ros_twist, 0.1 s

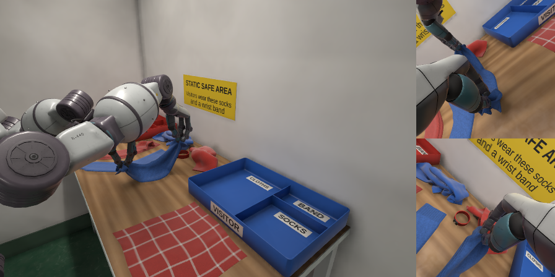R 786 -94 138, 0 0 -100, 95 31 0, 0, tips 20 54 151, 30 69 154, 5 66 153. L 554 -94 88, 1 0 -100, -99 15 -1, 0, tips 20 -48 154, 27 -66 155, 6 -65 154. Base. Camera 382 -884 477, 54 76 -36, 82 -57 1

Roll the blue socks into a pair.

right_twist: {linear: {x: -0.018, y: 0.054, z: 0.005}, angular: {x: 0.00, y: 0.00, z: 0.00}}
right_gripper: {position: 0.000}
right_thumb: {thumb_x: 0.000, thumb_y: 0.000, thumb_z: 0.000}
right_index: {index_x: 0.000, index_y: 0.000, index_z: 0.000}
right_middle: {middle_x: 0.000, middle_y: 0.000, middle_z: 0.000}
left_twist: {linear: {x: -0.036, y: 0.081, z: 0.068}, angular: {x: 0.02, y: 0.00, z: -0.48}}
left_gripper: {position: 0.000}
left_thumb: {thumb_x: 0.000, thumb_y: 0.000, thumb_z: 0.000}
left_index: {index_x: 0.000, index_y: 0.000, index_z: 0.000}
left_middle: {middle_x: 0.000, middle_y: 0.000, middle_z: 0.000}
cmd_vel: {linear: {x: 0.000, y: 0.000}, angular: {z: 0.00}}
